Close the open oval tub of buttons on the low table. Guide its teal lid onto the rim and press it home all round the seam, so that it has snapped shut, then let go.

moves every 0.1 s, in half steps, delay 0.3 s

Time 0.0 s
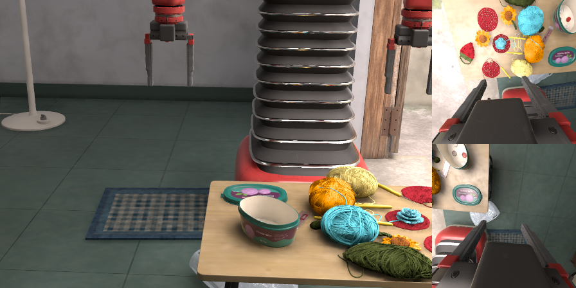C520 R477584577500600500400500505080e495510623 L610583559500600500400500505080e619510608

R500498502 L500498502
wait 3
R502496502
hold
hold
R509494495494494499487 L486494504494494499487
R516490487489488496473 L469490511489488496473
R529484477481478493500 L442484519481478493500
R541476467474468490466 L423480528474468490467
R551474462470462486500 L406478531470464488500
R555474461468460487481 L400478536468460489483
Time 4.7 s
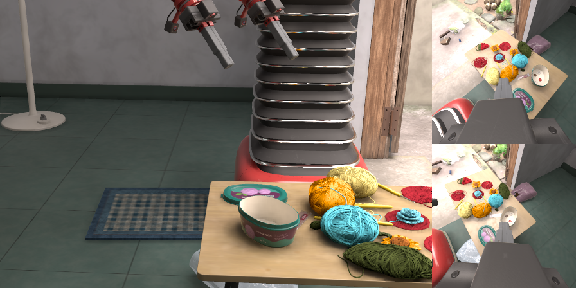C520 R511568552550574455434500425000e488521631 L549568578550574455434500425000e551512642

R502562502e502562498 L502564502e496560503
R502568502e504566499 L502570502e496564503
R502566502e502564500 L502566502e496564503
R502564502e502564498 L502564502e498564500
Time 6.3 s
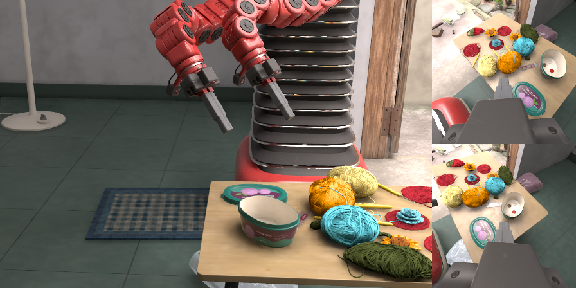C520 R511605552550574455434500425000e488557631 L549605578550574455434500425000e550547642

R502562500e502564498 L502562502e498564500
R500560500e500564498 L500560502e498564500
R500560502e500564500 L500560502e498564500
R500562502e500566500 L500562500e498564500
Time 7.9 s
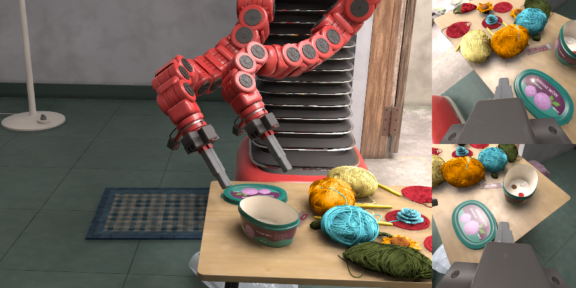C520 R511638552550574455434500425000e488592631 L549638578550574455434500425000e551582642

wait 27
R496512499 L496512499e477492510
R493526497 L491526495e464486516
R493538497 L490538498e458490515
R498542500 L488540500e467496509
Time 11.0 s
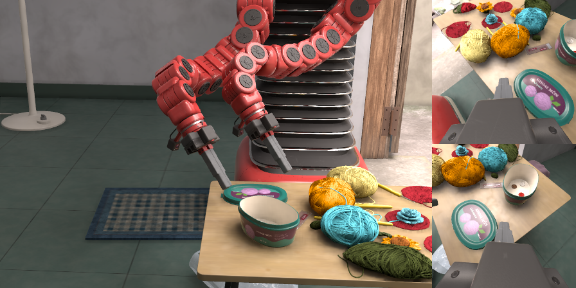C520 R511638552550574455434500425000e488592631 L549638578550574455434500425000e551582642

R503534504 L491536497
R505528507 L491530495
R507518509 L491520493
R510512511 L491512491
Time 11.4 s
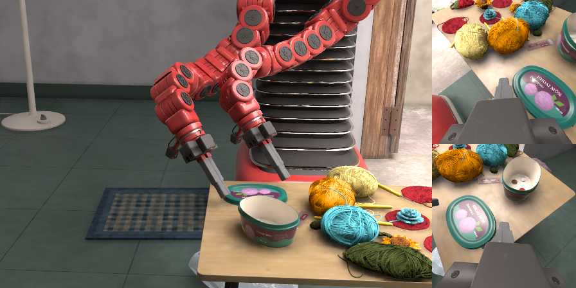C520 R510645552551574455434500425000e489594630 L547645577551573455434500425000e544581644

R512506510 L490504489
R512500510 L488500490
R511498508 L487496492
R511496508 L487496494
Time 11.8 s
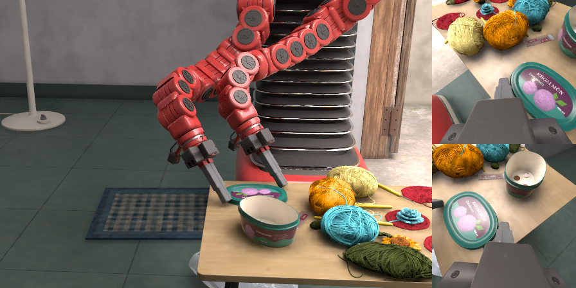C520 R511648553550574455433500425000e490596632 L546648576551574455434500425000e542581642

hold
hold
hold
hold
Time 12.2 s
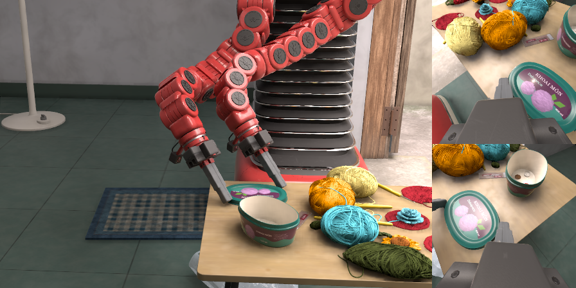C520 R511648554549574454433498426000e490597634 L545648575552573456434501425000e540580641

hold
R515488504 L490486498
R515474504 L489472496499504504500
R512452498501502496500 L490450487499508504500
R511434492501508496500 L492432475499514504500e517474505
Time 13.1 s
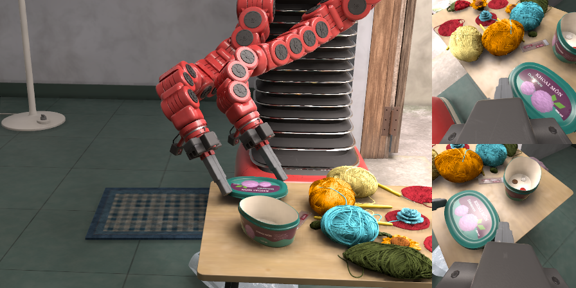C520 R511641553547574452430498428000e489595634 L546642573551574455433502426000e541578641

R508460450499546496500 L503458388496552503500e541474465
R508478448499550496500 L500474381497556505500
R510488448499550496500 L498486381497556505500
R514492447497552496500 L495492379499556504500
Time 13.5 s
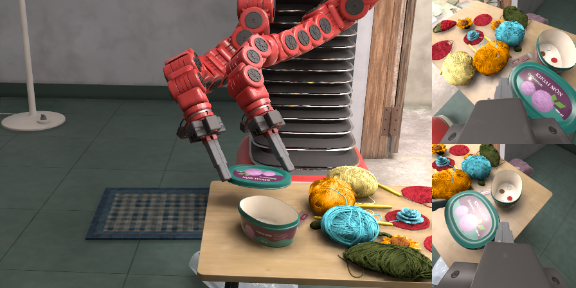C520 R510630547536575444416499445000e490590633 L549631559540574446418502443000e548571637

R518496449497550496500 L496494381499556504500
R518496447498552498500 L492496382499558504500
R520496446498552498500 L488496382499558504500
R522496446498552498500 L486496385499558504500
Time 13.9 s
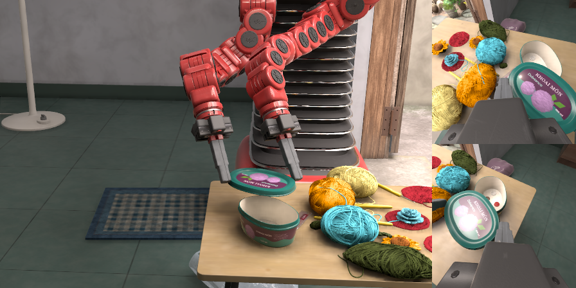C520 R510630540522575437406499467000e494589632 L550630543526574438407502464000e553569631

R525494450498546498500e568490455 L487496393499552504500
R524494456496540499500e565490460 L485492405497546505500
R521496466498532498500 L483490428497536505500
R518496475498524498500 L484492450499528504500
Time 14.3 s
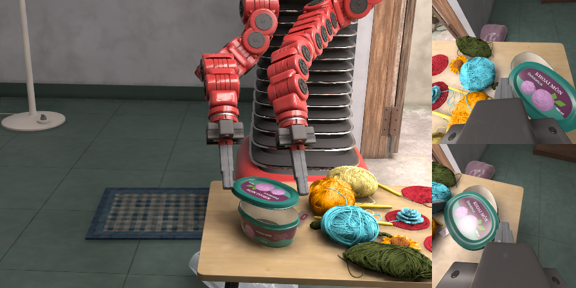C520 R511630531502575433400499496000e505589625 L551631523505575434400502494000e561565614

R518496483 L485492470
R516496487498508498500 L487494484501514504500
L489494494
hold
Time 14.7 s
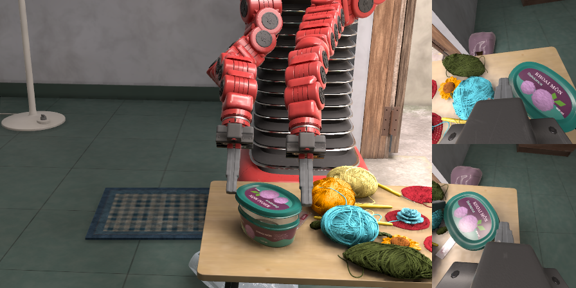C520 R512630527492574434401499511000e510587622 L550630513496574433400502509000e565563606

hold
hold
hold
hold
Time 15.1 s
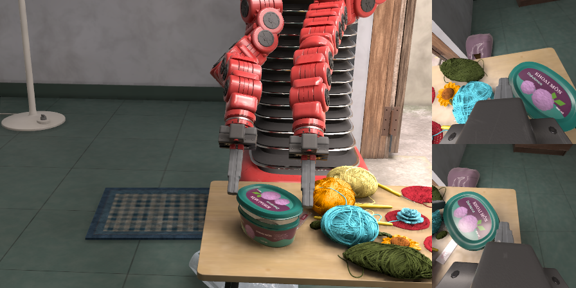C520 R513630526490574434401499514000e513587621 L550630511493574433401501512000e567561602

L489496506
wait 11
R514504498498498498500 L490504504501502504500
R514510496 L490512504
R514514496498500500500 L490516504
R512516496 L489518506
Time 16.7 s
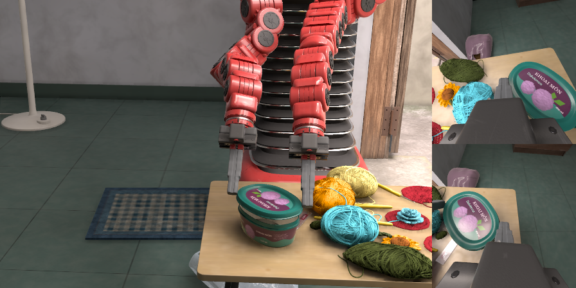C520 R512630526490574433401499514000e513587621 L550630511492574433401501513000e567561602

R512518498 L489518506
R512518500 L489518506
R512516498 L489516506
R512512498 L488512504
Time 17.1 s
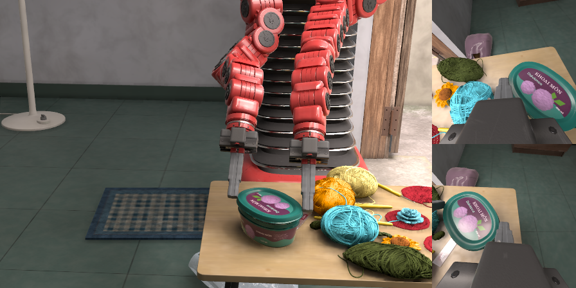C520 R513632526488573433401498515000e514588621 L550633510492574433401501512000e567563602

R512508498
hold
hold
L489502506
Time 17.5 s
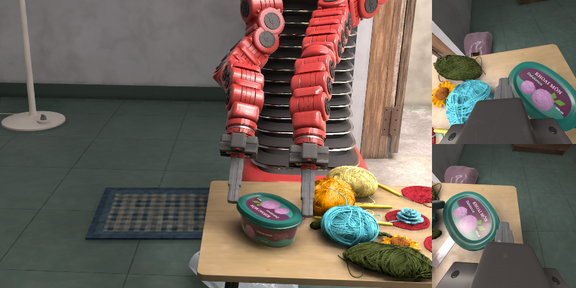C520 R513635526488573433401498515000e514590621 L550635510492574433401501512000e568566601

hold
hold
hold
hold
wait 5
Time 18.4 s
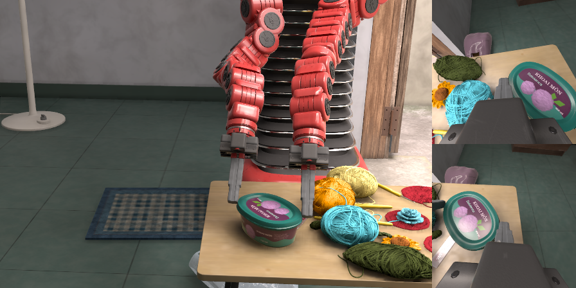C520 R513635526488573433401498515000e514590621 L550635510492573433401501512000e569567601

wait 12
R502500502 L498498502
R494494503 L506494499
R494482501499498494500 L506480501501502506500
R501468492498498490500 L499466508502502510500
R520464473497498480500 L484464527503502518500
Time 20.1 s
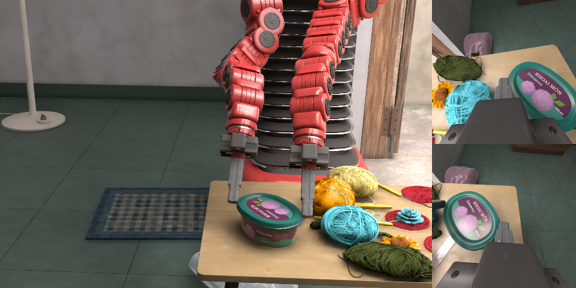C520 R513635526489573433401498515000e514590621 L550635510492573433401500513000e569567601

R537470454496500472500 L465470546504500528500
R550482442497500466500 L451486560507500531500
R554486441495500466500 L449492561507500531500
R550494446495500468500 L456492553507500529500e525440466
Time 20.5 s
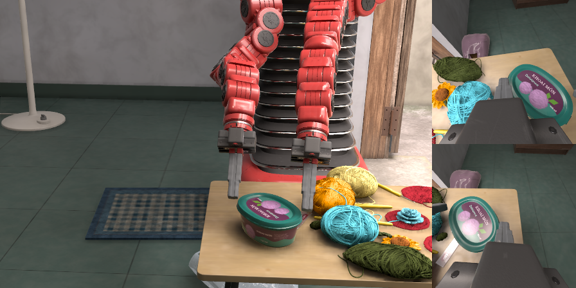C520 R514631523495573432401506514000e513588619 L549631513485573433401493514000e568554600

R547496450495500470500 L461494549506500527500e521462481
R537504462497500478500 L469498537505502521500e515486490
R523512478 L478512528e507502491
R513512490 L488512512e501512494
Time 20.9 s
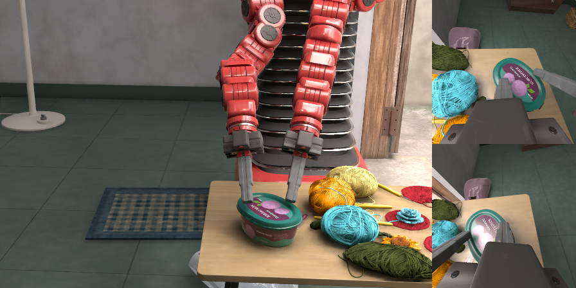C520 R522630514508572431404524514000e517586612 L541630521474571434404477513000e571544597

R504512497 L497512507
R502508502 L501508504500500502500
R500504502 L503504504
R500506502 L503504504
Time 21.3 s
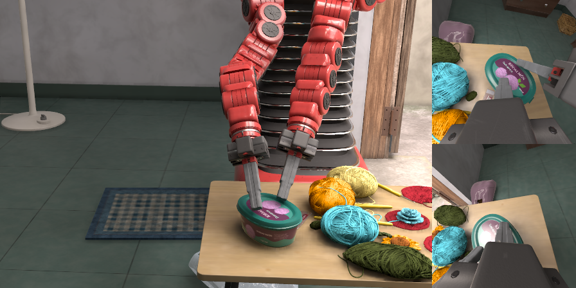C520 R525632511512571430405529513000e519586609 L538632524470571436405471513000e572544596

L503506504
R500506502
R500506502
R500508502 L502508502
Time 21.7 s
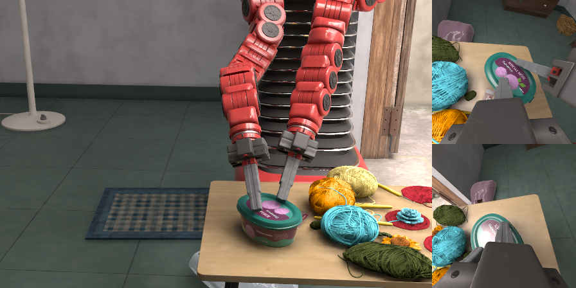C520 R525632511512570430405529513000e519587609 L538633524469570436405470513000e572545596

hold
R500510502 L502510502
hold
R500512502 L503512504
hold
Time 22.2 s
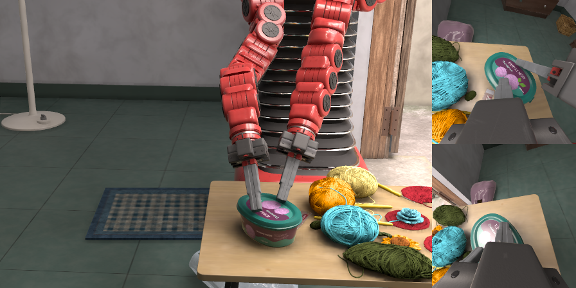C520 R525633511512570430405529513000e519587609 L538633524469570436405470513000e572546596

R502514502 L503514504
R502516502 L503516504
hold
L505516503
hold
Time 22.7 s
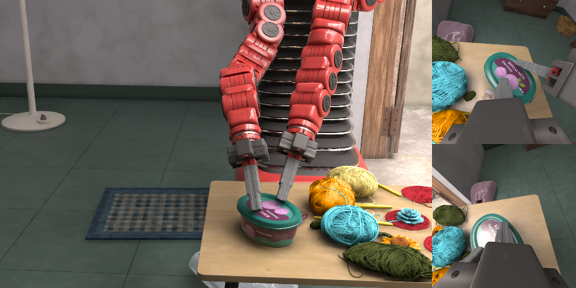C520 R525633511512570429405529513000e519587609 L538633524469569435406470513000e571546596

hold
R500500502 L505498503
R499484506 L504484499
R499478518 L504478485
R497476535 L505476467
R497478549 L505476453
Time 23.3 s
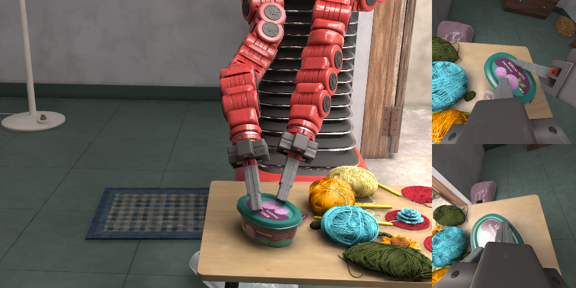C520 R525633511512570429405529513000e519587609 L538633524469569435406470513000e572547596

R496482553 L506482446
R498492551 L512486444498500498500
R500496540 L511494456
R499498533 L505502477500500500500e538534484
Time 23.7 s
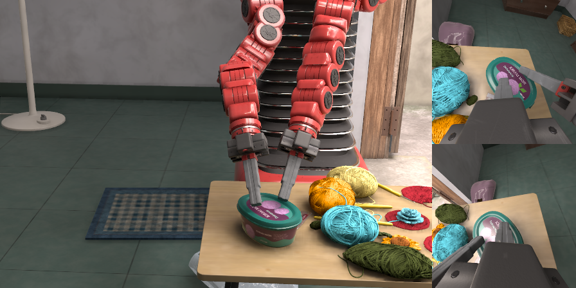C520 R524630515512570430405529514000e516588613 L539630520470571436405471513000e572544594

R500500528e489508518 L498500484e539538492
R498500529e482504525 L496502488e534544495
R498500527e484504525 L496502486501502504500e530544497
R500498528e486504524 L497502480e524550496
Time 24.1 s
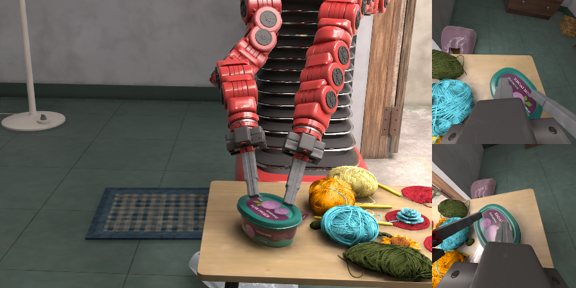C520 R524629522512571430405529514000e512590619 L540629511471571435405472513000e575546589

R500500528 L500500476
R500506524 L501506482
R499514518 L502512488
R499522508 L501518494
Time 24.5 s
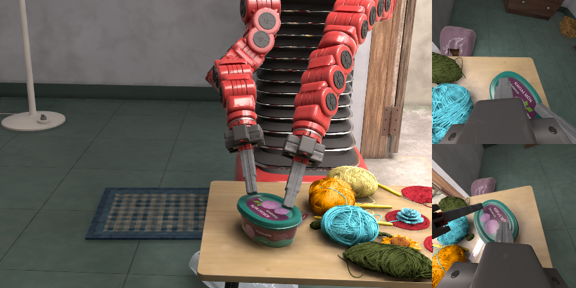C520 R523630527512571430405529514000e509591624 L539630508470571436405471513000e581554588

R501524504 L502526500
R502520502 L502522502
R500516502
hold
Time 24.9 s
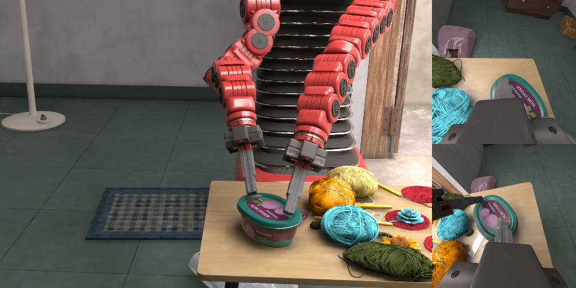C520 R523632529512571430405529513000e508592626 L539632506469571436405471513000e582563590

hold
R500514502
hold
hold
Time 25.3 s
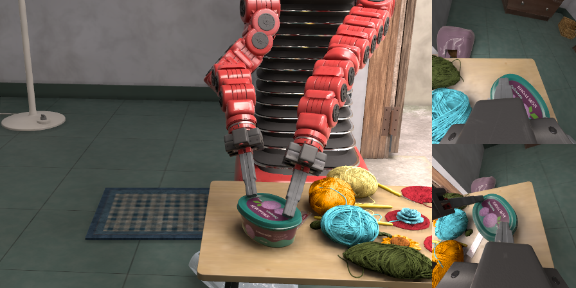C520 R523633529512570429405529513000e508593626 L539633506469570435405470514000e582566590

R501490504 L503490506
R499466504 L505466507
R494440513 L512440512
R487418520500500500540 L519418519500500500540
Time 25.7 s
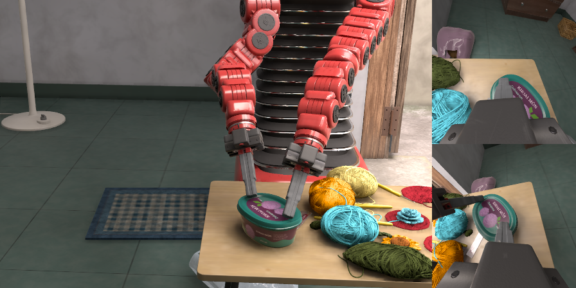C520 R523633529512569429405529513000e508593626 L539633505469569435406470514000e582567591

R480410538500500500540 L535408531500500500540
R469414551500500500540 L549412543500500500540
R470424553500498498540 L551422545500502500540
R473446547502498500540 L544442538500502500540
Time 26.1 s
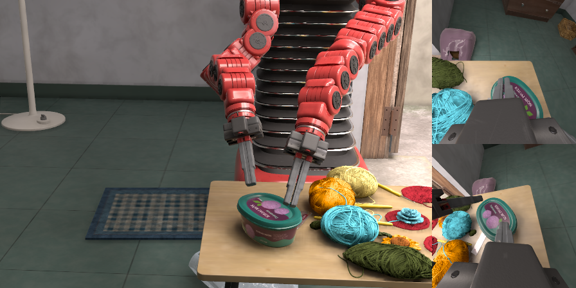C520 R522623532511570430405529514005e504588627 L541624508470570436405471513016e589560592

R483462533500498500540 L531464528502502500535
R486476524502498500532e485492510 L507476521502504500500e517514520
R491480520e481488511 L501478518500504500500e499548531
R491480518e483486511 L510480515500502500500e490574542
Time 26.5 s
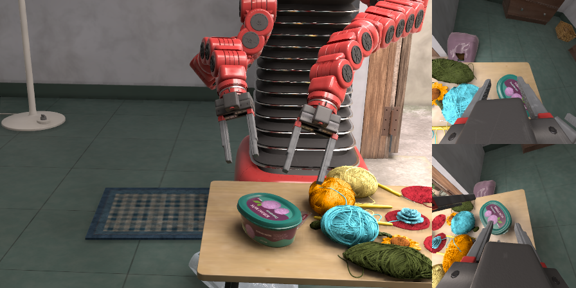C520 R517614539512570430405529513055e499585631 L547614513469570435405471513067e597553596

R490482516500500500500 L524482510500498500500e480572544
R490482516 L530484510e470562543
R489482518 L530486514e466550542
R486478524 L531484519e458542543
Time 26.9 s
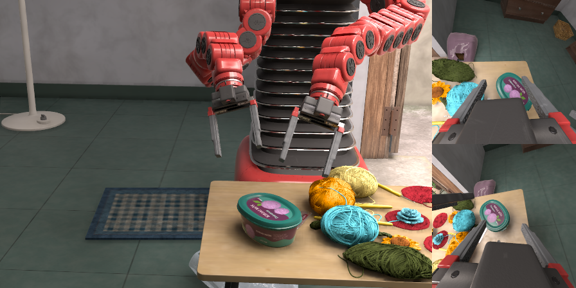C520 R516611542512571430405529513080e495582634 L549610516468570436406470515080e598560601

R486478524 L529486520e463530538
R491482520 L521488515500498498500
hold
hold
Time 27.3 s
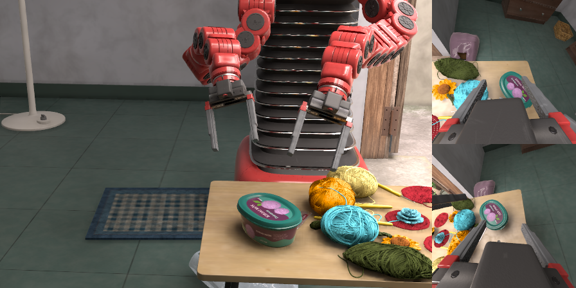C520 R513608545512570430405529513080e492581636 L553608518468570436406470514080e592567608

hold
hold
hold
hold
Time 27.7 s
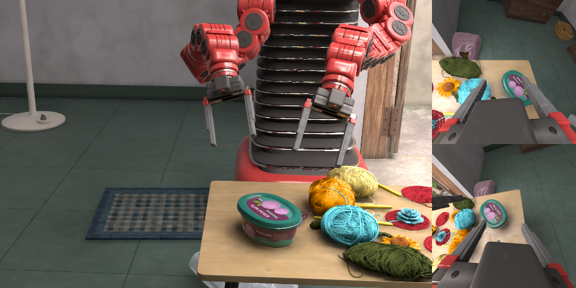C520 R513607546512571430405529513080e492580637 L554607519469571436405470514080e591567610

R498498500 L498496502
hold
hold
hold
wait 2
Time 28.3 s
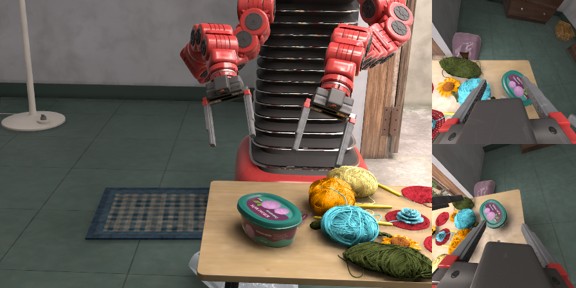C520 R513607546512571430405529513080e491580637 L554607519469571436405471513080e590567610

hold
hold
hold
hold
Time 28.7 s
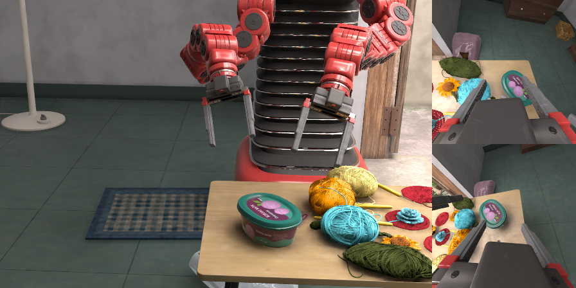C520 R513607546512571430405529513080e491580637 L554607519469571436405471513080e590567610

hold
hold
hold
hold
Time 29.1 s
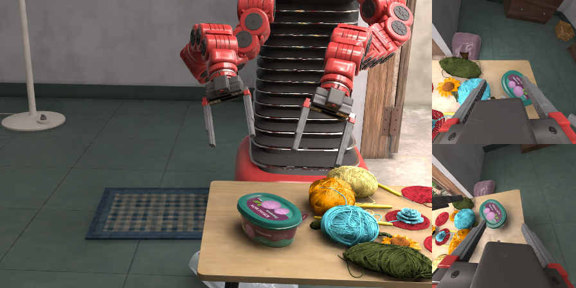C520 R513607546512571430405529513080e491580637 L554607519469571436405471513080e590567610

done
